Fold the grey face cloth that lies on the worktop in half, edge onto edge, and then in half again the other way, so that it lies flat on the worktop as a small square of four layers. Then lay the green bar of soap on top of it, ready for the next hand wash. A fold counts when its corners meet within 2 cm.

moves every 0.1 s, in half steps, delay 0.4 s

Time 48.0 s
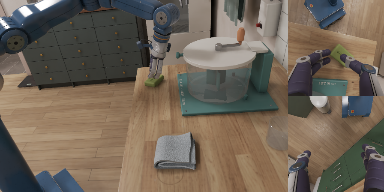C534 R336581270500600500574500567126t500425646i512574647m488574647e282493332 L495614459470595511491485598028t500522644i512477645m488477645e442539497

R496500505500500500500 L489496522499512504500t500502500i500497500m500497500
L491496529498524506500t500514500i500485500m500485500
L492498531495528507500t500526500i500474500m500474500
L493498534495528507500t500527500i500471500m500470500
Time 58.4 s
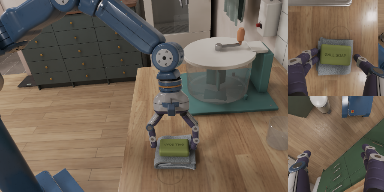C534 R336581270500600500574500568126t500425646i512574647m488574647e282493332 L507618370496594466401500511093t500556646i512445647m488445647e445525432

L453422524
L459434522
L474460516
hold
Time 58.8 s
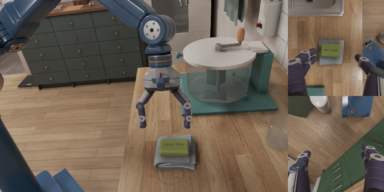C534 R336581271500600500574500568126t500425646i512574647m488574647e282493332 L501601373497594465401501511098t500558646i512443647m488443647e441513440

hold
hold
L497498507
hold
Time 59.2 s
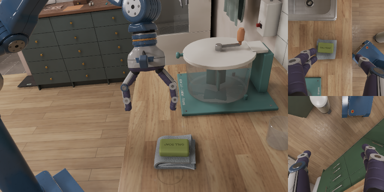C534 R336581271500600500574500568126t500425646i512574647m488574647e282493332 L494589376497594466401501511099t500558646i512443647m488443647e435503448

hold
hold
hold
hold
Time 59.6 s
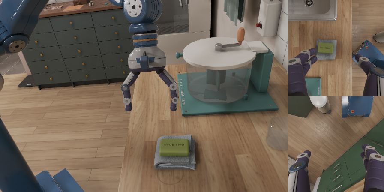C534 R336581270500600500574500568126t500425646i512574647m488574647e282493332 L495590376496594466401500511099t500558646i512443647m488443647e435503448

hold
hold
hold
hold
hold
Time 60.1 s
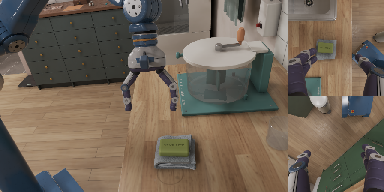C534 R336581270500600500574500568126t500425646i512574647m488574647e282493332 L495590376496594466401500511099t500558646i512443647m488443647e435503448

hold
hold
hold
hold
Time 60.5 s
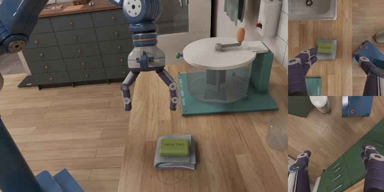C534 R336581271500600500574500568126t500425646i512574647m488574647e282493332 L495590376496594466401500511099t500558646i512443647m488443647e435503448

hold
hold
hold
hold
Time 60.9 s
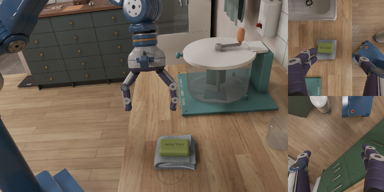C534 R336581270500600500574500568126t500425646i512574647m488574647e282493332 L495590376496594466401500511099t500558646i512443647m488443647e435503448

done
